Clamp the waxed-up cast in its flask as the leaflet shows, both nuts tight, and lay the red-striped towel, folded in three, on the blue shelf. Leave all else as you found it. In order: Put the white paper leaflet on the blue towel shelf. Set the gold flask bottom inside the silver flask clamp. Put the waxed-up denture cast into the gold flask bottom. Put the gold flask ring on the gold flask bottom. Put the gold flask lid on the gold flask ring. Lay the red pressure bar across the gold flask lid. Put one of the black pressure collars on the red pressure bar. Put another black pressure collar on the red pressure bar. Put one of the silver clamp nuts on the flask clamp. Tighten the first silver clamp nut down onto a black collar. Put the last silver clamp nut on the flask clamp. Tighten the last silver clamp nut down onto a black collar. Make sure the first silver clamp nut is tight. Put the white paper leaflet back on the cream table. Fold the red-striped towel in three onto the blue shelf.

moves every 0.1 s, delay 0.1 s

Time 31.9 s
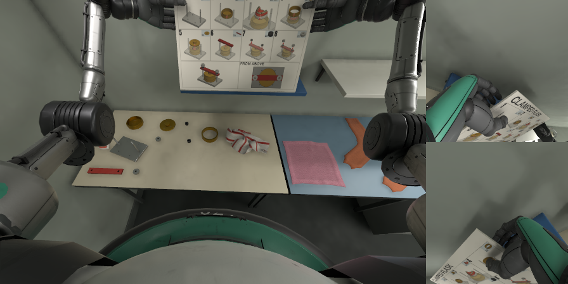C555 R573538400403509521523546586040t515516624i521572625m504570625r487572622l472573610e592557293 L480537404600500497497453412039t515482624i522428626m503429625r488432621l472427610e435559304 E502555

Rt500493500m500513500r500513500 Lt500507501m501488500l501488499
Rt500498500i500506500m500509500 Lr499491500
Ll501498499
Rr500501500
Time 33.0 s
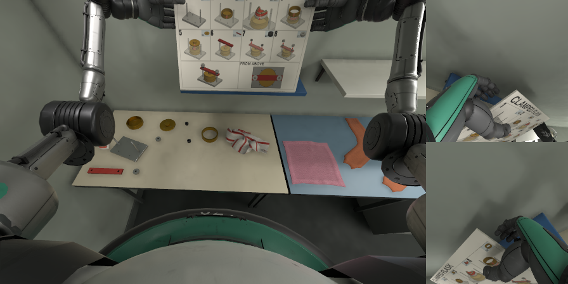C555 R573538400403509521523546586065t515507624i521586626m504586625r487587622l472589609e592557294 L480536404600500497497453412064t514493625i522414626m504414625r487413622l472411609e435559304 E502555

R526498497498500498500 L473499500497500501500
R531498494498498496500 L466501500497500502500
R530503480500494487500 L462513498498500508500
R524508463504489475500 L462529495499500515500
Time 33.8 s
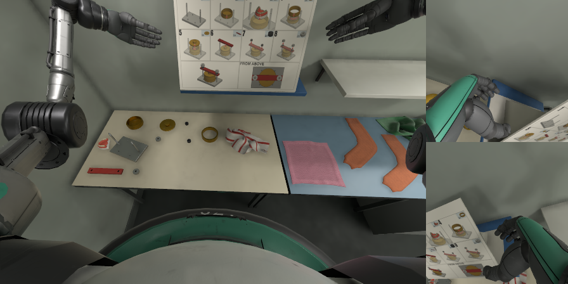C555 R592545377418557503522527594065t515507624i521586626m504586625r487587622l472589609e605555285 L452555401595531497513451414064t515493625i522414626m504414625r487413622l472411609e422558302 E502555

R509517443509481462500 L466548492501500523500
R508518442508481462500 L466548492501500523500
R508518442507481463500 L466548491501500523500
R507518444507482465500 L467548491501500523500
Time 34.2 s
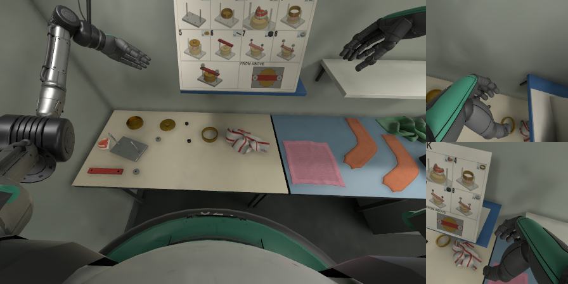C555 R598553353461592496505507600065t515507624i521586626m504586625r487587622l472589609e617559267 L437577397580560497527460413064t515493625i522414626m504414625r487413622l472411609e415562296 E502555

R505515454506485471500 L467548491501500523500
R503511467504489479500 L467548491501500523500
R501506482502493488500 L467549492501500523500
R500503494 L467550492501500524500
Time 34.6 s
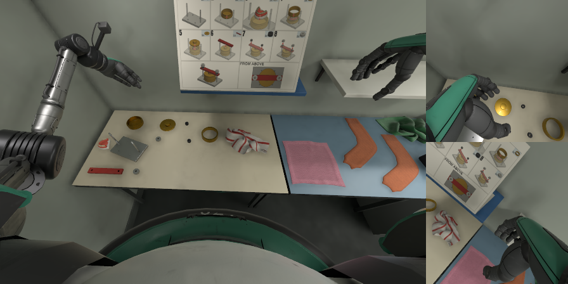C555 R601559336498600500488500599065t515507624i521586626m504586625r487587622l472589609e624560248 L422599394555583498539472412064t515493625i522414626m504414625r487413622l472411609e410567290 E502555

L468551492501500523500
L468550492501500523500
L469549492501500523500
L469547491501500522500
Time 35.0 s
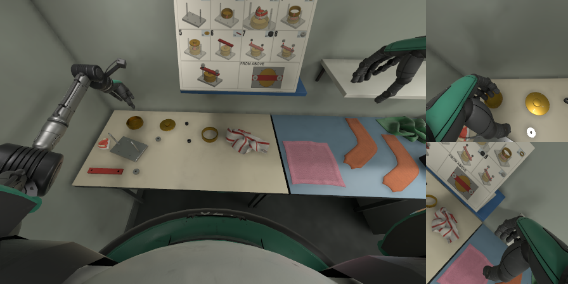C555 R601559335500600500486500599065t515507624i521586626m504586625r487587622l472589609e624561246 L407621390524597499545488412064t515493625i522414626m504414625r487413622l472411609e407571284 E502555

L475539493501500518500
L482528495501500513500
L491515498501500507500
hold
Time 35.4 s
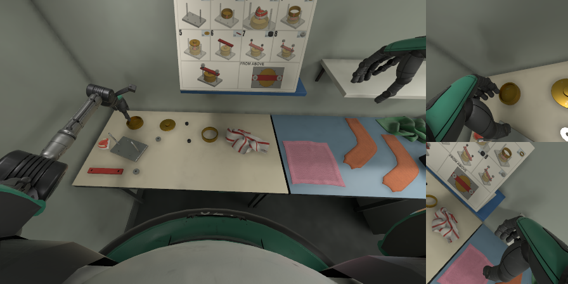C555 R601559335500600500486500599065t515507624i521586626m504586625r487587622l472589609e624560246 L397635387502600500546499411064t515493625i522414626m504414625r487413622l472411609e408575281 E502555

L500500500
hold
hold
B504502500
B511507500
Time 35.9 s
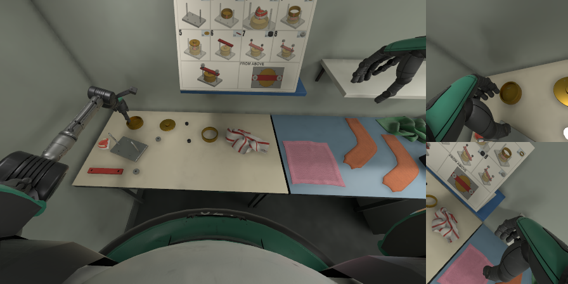C555 R601559335500600500486500599065t515507624i521586626m504586625r487587622l472589609e624560246 L396636387500600500546500411064t515493625i522414626m504414625r487413622l472411609e408575281 E502555

B520512500
B528517501
B533520501
B534521501
